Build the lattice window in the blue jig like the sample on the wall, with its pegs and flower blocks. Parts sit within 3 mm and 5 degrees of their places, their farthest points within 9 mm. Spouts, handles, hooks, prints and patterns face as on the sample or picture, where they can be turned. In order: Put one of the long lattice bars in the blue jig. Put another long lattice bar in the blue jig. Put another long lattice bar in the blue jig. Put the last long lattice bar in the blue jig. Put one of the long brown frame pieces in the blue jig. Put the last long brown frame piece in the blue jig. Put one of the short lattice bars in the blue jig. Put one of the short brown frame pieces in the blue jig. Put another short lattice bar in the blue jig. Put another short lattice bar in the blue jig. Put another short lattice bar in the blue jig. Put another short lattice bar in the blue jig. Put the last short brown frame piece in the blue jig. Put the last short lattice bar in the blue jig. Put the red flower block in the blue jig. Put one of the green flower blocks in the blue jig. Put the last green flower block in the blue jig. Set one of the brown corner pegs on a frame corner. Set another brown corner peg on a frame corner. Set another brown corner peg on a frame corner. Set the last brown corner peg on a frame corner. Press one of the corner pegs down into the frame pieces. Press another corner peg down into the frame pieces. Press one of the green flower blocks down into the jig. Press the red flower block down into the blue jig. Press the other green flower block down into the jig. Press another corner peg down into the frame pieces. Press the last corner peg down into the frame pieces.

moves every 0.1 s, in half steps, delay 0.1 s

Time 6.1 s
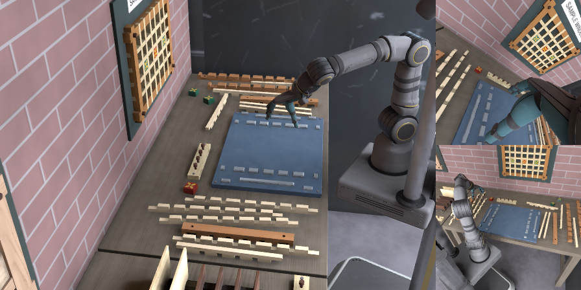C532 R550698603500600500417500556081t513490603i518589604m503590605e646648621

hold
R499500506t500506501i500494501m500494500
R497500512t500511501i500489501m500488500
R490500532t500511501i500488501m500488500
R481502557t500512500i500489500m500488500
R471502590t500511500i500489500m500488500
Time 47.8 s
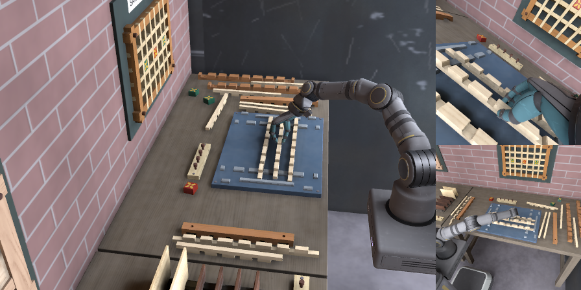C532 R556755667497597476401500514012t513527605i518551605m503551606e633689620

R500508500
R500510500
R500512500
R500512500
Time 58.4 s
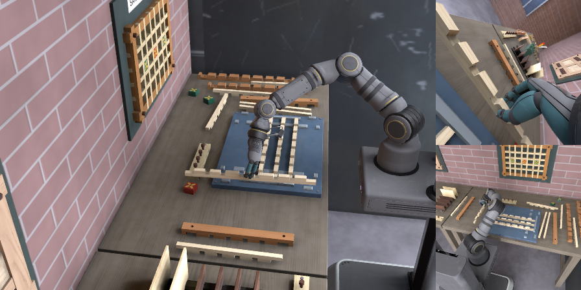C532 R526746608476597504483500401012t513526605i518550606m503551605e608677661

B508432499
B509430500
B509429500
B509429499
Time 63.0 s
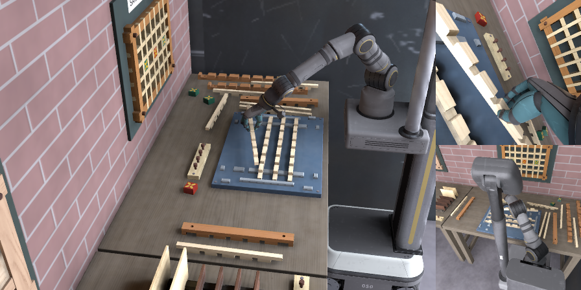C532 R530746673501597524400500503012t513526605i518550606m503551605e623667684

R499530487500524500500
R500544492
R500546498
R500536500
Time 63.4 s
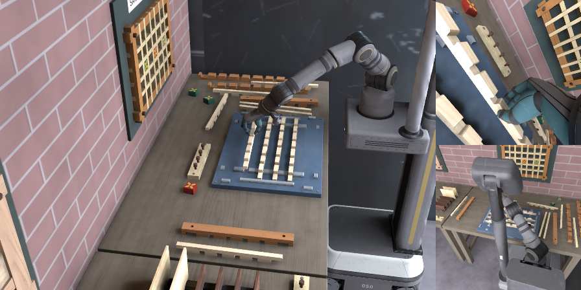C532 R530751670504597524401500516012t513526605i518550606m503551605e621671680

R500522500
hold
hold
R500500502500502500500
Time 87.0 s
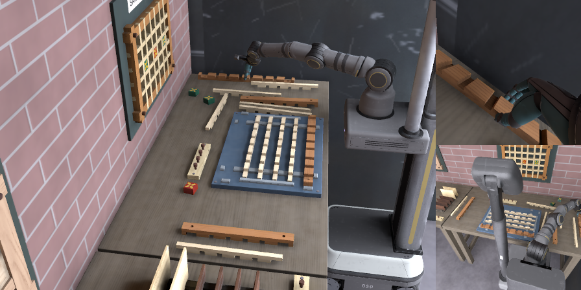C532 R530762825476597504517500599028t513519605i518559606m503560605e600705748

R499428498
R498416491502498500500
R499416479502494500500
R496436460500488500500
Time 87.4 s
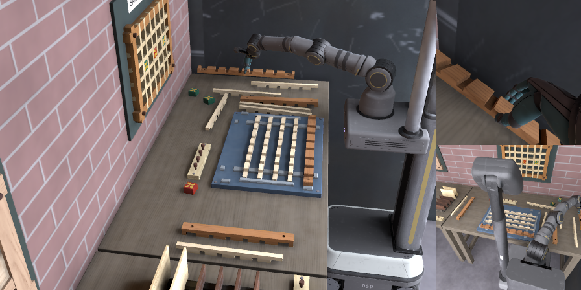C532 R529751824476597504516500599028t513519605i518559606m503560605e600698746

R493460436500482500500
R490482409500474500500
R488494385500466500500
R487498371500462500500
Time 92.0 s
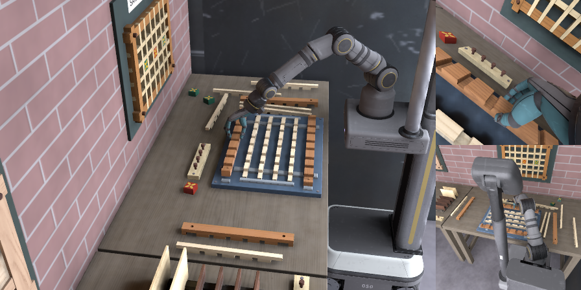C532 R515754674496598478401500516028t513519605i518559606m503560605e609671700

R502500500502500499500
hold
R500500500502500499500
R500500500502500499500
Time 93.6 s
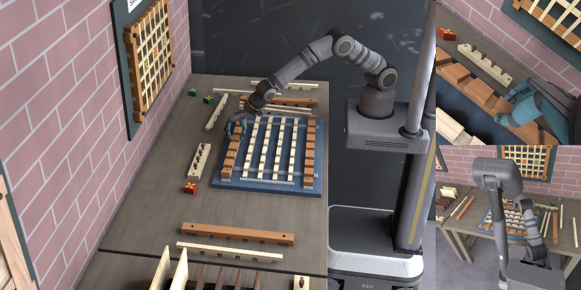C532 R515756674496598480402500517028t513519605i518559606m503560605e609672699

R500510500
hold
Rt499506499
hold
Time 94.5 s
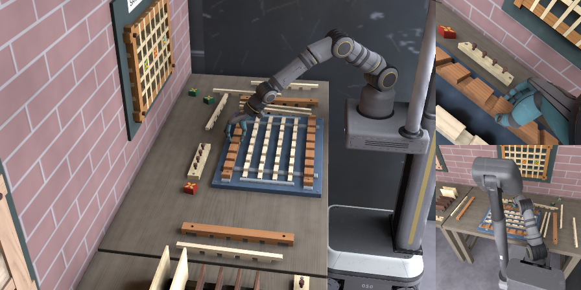C532 R515758674496598480402500517029t513518605i518559606m503560605e608673698

R502502500t500498500i500502500m500503500
Rt500498500i500503500m500503500
Rt500496500i500504500m500504500
Ri500504500m500502500
Rt500498499
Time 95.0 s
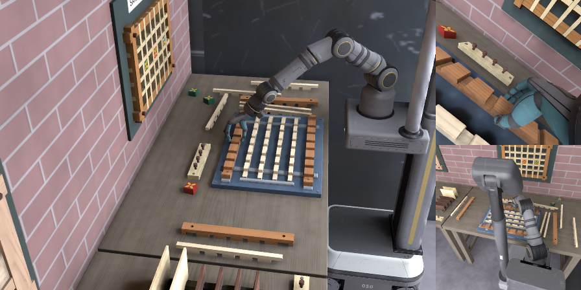C532 R515758674496598480402500517037t513514605i518564606m503564605e609673698

R500500502i500501499
hold
Ri500499500
hold
R500500500
R500498500
R500490500
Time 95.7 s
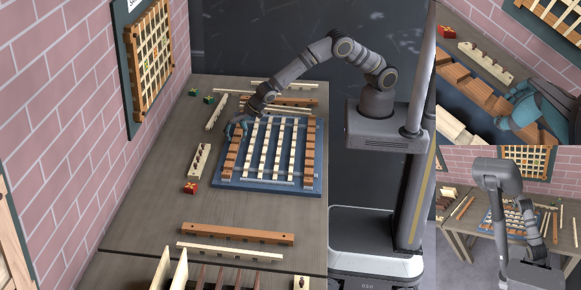C532 R515758674496598480402500517038t513514604i518564606m503564605e609673698

R500478500t500501500
R501460504e510482517
R502446509500502500500t500502500i500496499m500498500
R503450528500510500500t500504500i500494499m500495500
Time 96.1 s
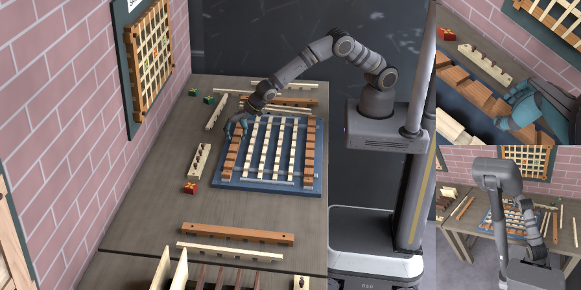C532 R515754674496598480401500517037t513514604i518564606m503564605e610670700

R509464548502520499500t500504500i500494500
R512480575504532499500t500504500i500496500m500495500
R515490597505540497500t500503500i500497500m500495500
R515498611507546498500t500503500i500498500
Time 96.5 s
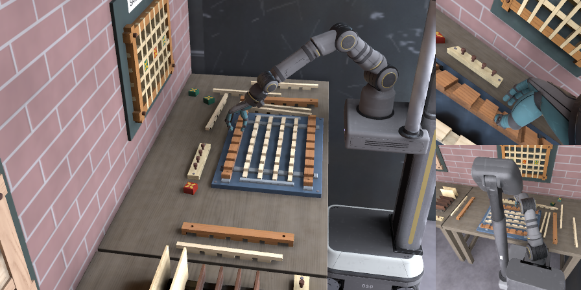C532 R516748682494598482404500528027t513518604i518558605m503559605e613667700

R516500617507550498500t500503500m500498500
R517500620507550498500t500499500i500501500
R519500622505552497500t500504500i500497500m500498500
R519500622505552495500t500501500i500499500m500500501
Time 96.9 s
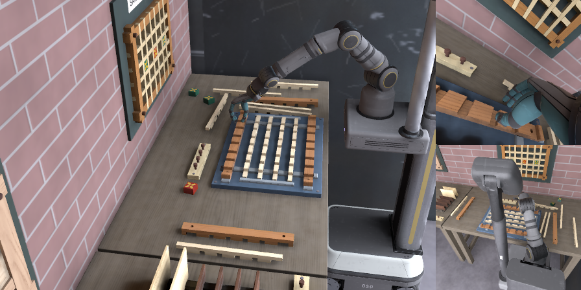C532 R518748698492599486413500549023t513521604i518556605m503556605e615666699

R517500622505552495500t500502500m500499500
R517500622505550495500i500501500m500501500
R517500622505550495500
R517500622505550495500
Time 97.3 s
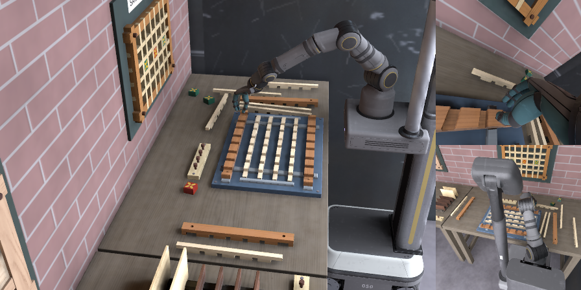C532 R521748720491599491433500574021t513522604i518556605m503555605e614667699

R517502622503550495500
R517502622504552493500
R517500622504552493500
R517500622504552493500
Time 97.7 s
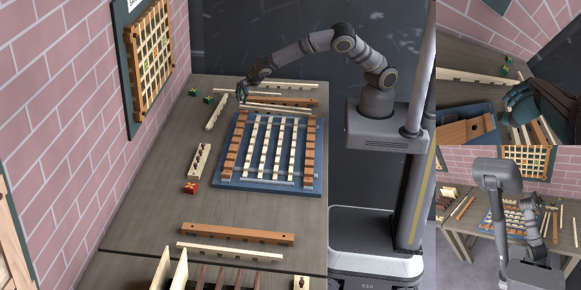C532 R523748739493600496456500590021t513522604i518556605m503556605e610670702

R517500622503550495500
R517502622501550494500
R517504622501550494500
R517514622501550494500
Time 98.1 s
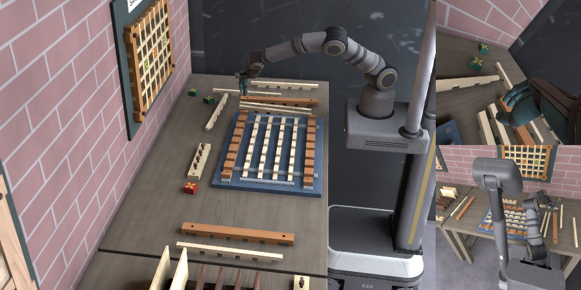C532 R525748758495600499482500598021t513522604i518556605m503556605e603676709

R517526620500550494500
R515540611500546494500
R515548597500540494500
R511542569501528496500
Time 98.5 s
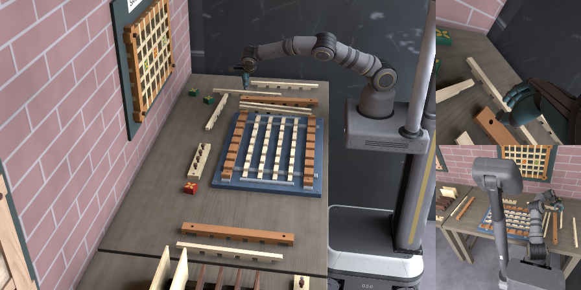C532 R527752777499600500509501600021t513522604i518556605m503556605e597687719

R507530545500518498500
hold
hold
hold
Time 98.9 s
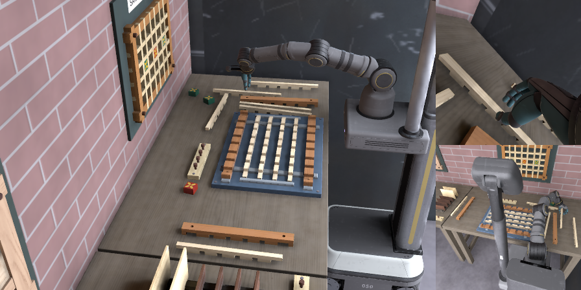C532 R529756784500600500519500598021t513522604i518556605m503556605e595693723

hold
hold
R502512500
R502522499500502500500
R502532499
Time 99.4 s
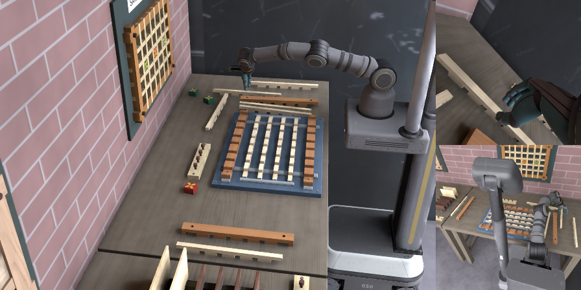C532 R529757784500600500519500598021t513522604i518556605m503556605e595693723

R502536499t499502500i500497500m500497500
R502530500t499504500i500495500m500495500
R502522500m500495500
R500512500t500504500i500495500m500495500
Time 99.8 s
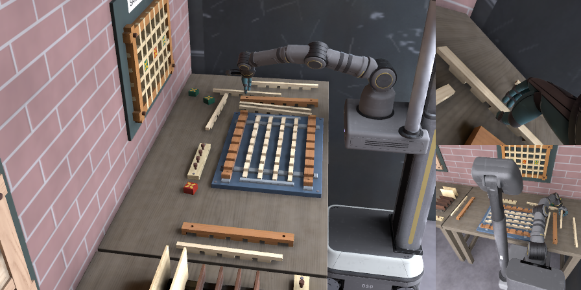C532 R529762784500600500520500598018t513523604i518554605m503554605e594695723

R500506500t500504500i500495500m500495500
Rt500499500i500495500m500499500
Rt500502499i500499499m500499499
hold
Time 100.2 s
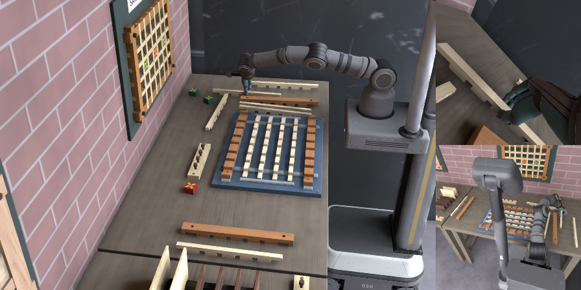C532 R529763784500600500520500598012t512524605i518549606m503550606e594696723

hold
R500492500
R500478500
R500452500
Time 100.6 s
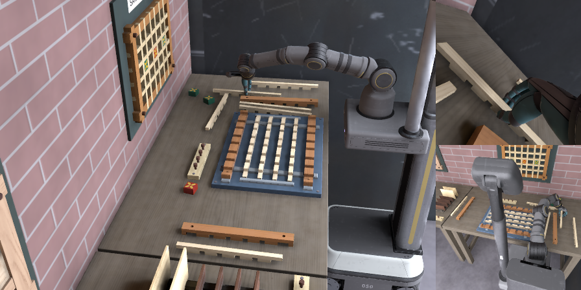C532 R529763784500600500520500598012t512525604i518550605m503550605e594695723

R500430500
R502418500
R502422500
R502444500
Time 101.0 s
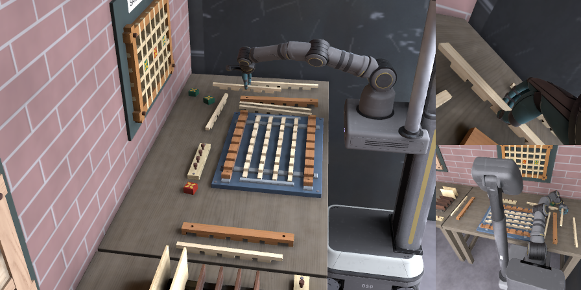C532 R529752784500600500520500598012t512525604i518550605m503550605e596690723

R500468500
hold
hold
hold
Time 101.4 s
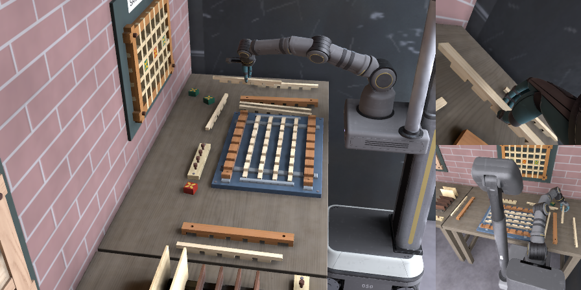C532 R529747784500600500520500598012t512525604i518550605m503550605e596689723

hold
hold
B501506500
B503517500
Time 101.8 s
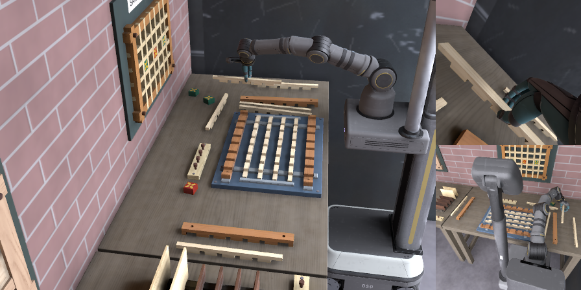C532 R529747784500600500520500598012t512525604i518550605m503550605e596689723

B506531500
R499500498 B508542501
B510551501
B511557501
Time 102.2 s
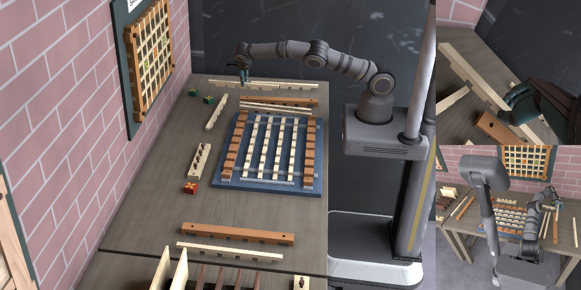C532 R523747767500600500520500598012t512525604i518550605m503550605e590689707

B512561500
B513563500
B513563501
B511559501
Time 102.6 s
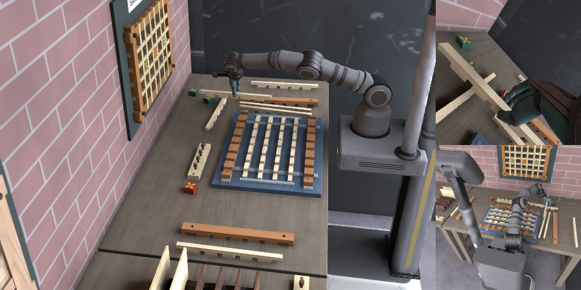C532 R512747742500600500520500598012t512525604i518550605m503550605e580689681

B510553501
B509544500
B507534500
B504522500
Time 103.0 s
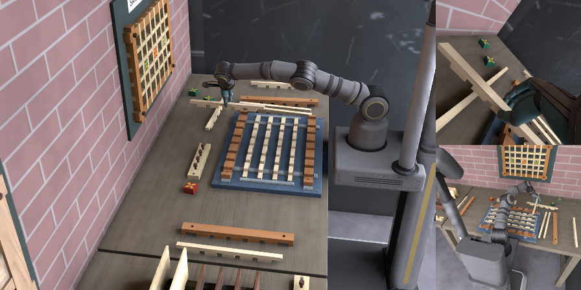C532 R506747724500600500519500598012t512525604i518550605m503550605e574689666

B502510500
hold
hold
hold
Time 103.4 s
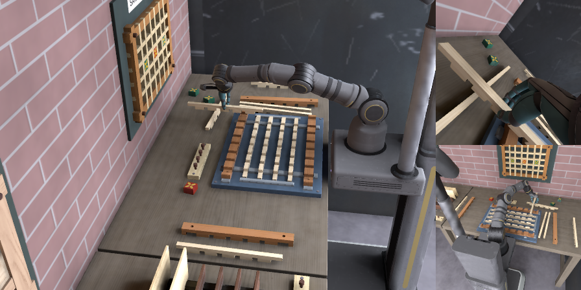C532 R504747721500600500519500598012t512525604i518550605m503550605e572689660

hold
R502498499
R509498498
R522496493
R541496486
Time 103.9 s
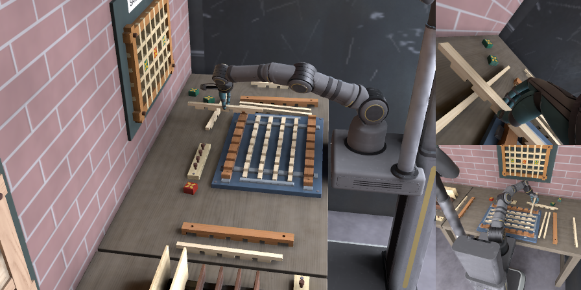C532 R505746721500600500519500598012t512525604i518550605m503550605e573687659

R566498475
R591500467500498500500
R614500459
R630500452
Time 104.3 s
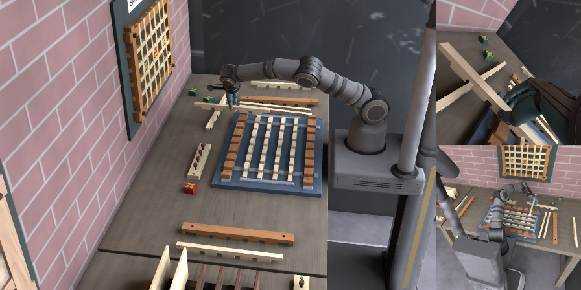C532 R515746717500600500519500598012t512525604i518550605m503550605e580675651

R641502449
R643504449499498498500
R638506450
R627508454
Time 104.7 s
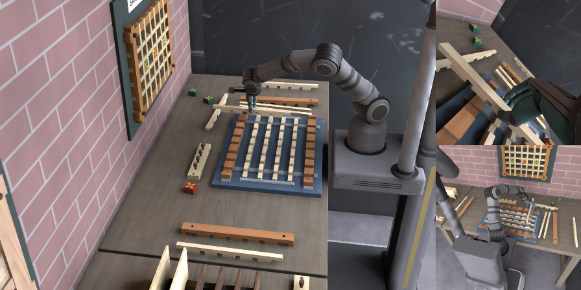C532 R537746710499600500518500598012t512525604i518550605m503550605e594661643

R604516462
R582526471
R552526482
R532522489
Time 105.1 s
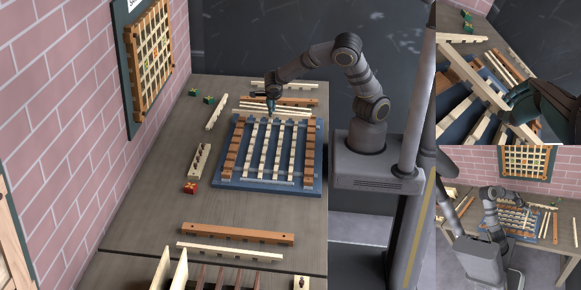C532 R552747704500600500517500599012t512525604i518550605m503550605e603656642

R516514496
R506508500500500500500
hold
hold
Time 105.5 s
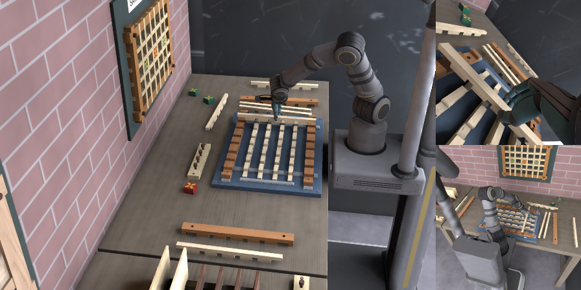C532 R556750703500600500517500598012t512525604i518550605m503550605e605655642

hold
R498502500500498500500
R498504500
R496504501500496500500
R496506501500496500500
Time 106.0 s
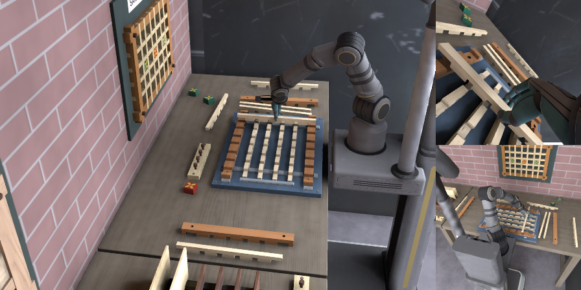C532 R555751703500600500516500599012t512525604i518550605m503550605e604655641

hold
R498506501
R500510500
R500514500
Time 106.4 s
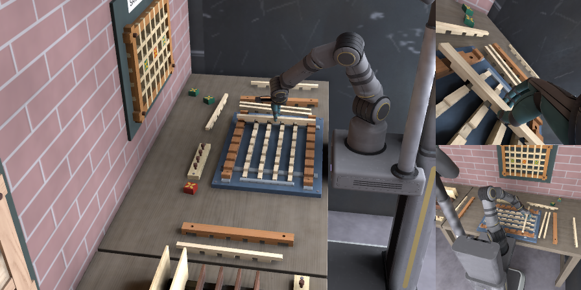C532 R555752703500600500515500599012t512525604i518550605m503550605e604656641

R500514500
hold
R500506502
hold
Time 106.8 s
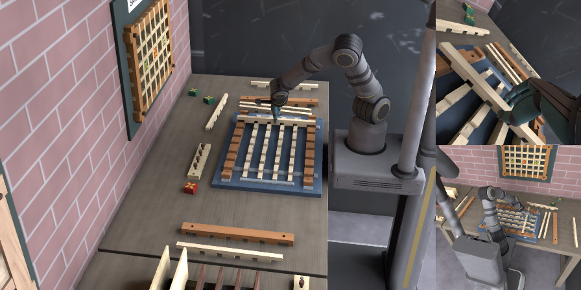C532 R555753703500600500515500599012t512525604i518550605m503550605e602656641

hold
hold
R502500500t501505499i500498500m500498499
R502500499t502515496i499491498m500494498
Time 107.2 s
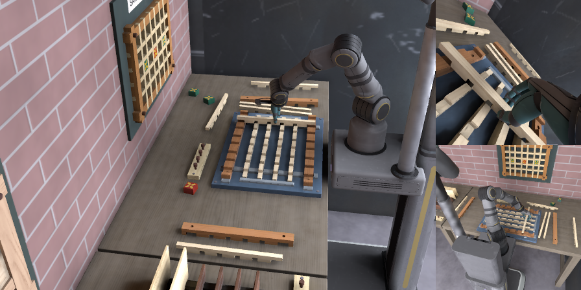C532 R555753703500600500515500599012t512525604i518550605m503550605e602656641

Rt504526489i499484493m501491495
Rt504532484i499479490m501488494
R502504500
R502508500i499479490
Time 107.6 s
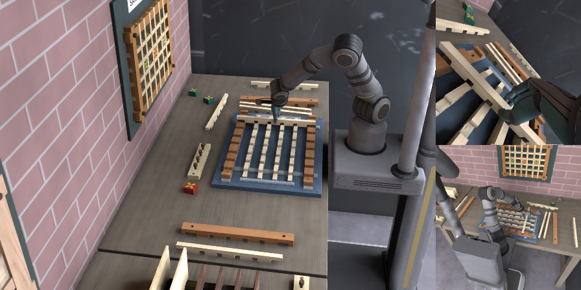C532 R555753703500600500515500599008t513528604i516549605m504549605e603656641

R502514500
R500518500i501479490
R500520500
R500520500
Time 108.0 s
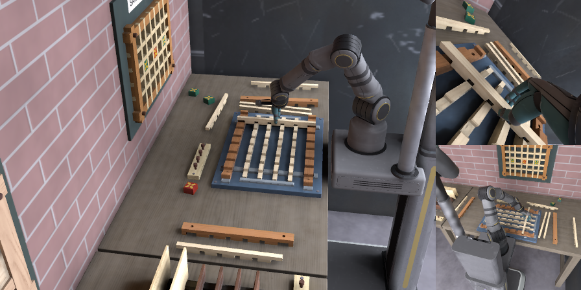C532 R556755703500600500515500599008t513528604i516549605m504549605e602657640

R500522500
R502522500
R502524500
R500526500
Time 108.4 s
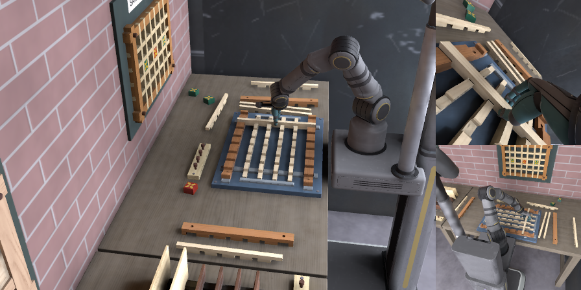C532 R556757703500600500515500599008t513528604i517549605m504549604e600658640

R498524501
R498516501
R498514501
hold
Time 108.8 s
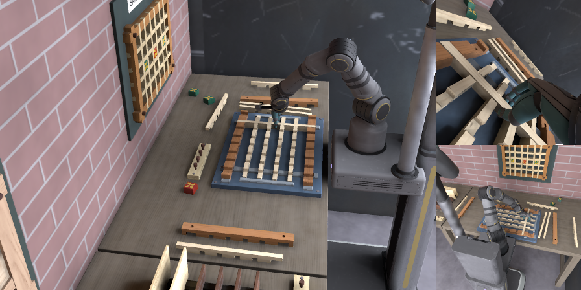C532 R556759703500600500515500599008t513528604i517548605m504549604e598659639

R500512500
R502512500
hold
hold
R502510500
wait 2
R502508500t501517494i500489496m500494498
R502506500t499500500i500499500m500499500
R502504500t500499500i500501500m500501500
Rt500499500i500502500m500502500
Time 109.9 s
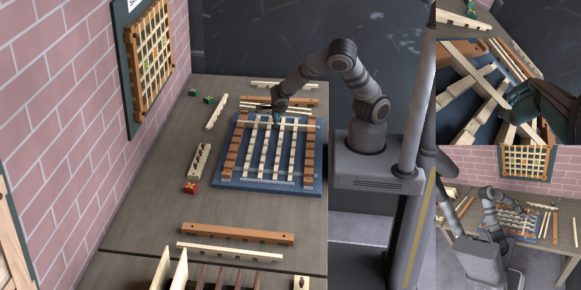C532 R556760703500600500515500599011t513526604i517549605m505549605e598659639

Rt500499500i500502500m500502500
R500500500t500498500i500503500m500503500
Rt500497499i499504500m500505500
R500498500i499504500
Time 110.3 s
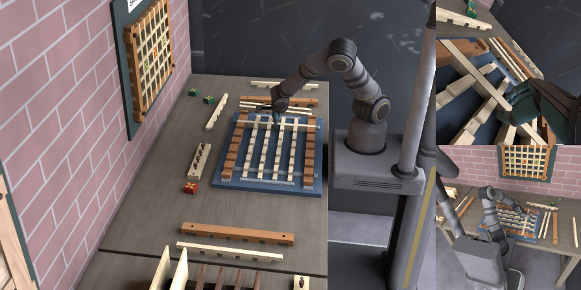C532 R556760703500600500515500599015t513524604i517551605m505551604e598659639

R500492500i499504500m500504500
R501480502i500504500
R500462506i500502500m500499500
R501448513t500496501i501505500m500504501
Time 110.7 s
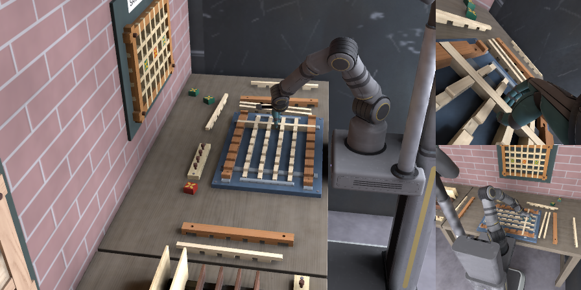C532 R556758703500600500515500599021t513522603i516555605m505556604e599659639

R504454532t500492501i501508500m499508501
R510468560500498500500
R514484592m499506500
R516494615
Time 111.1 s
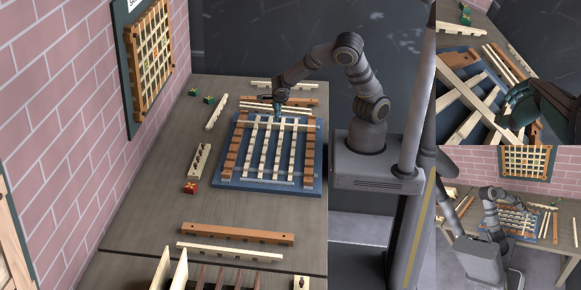C532 R557751708500600500514500599034t513516604i517563605m504563605e603655642

R520500633m500501500
R520502639500498500500
R521502644
R521504644
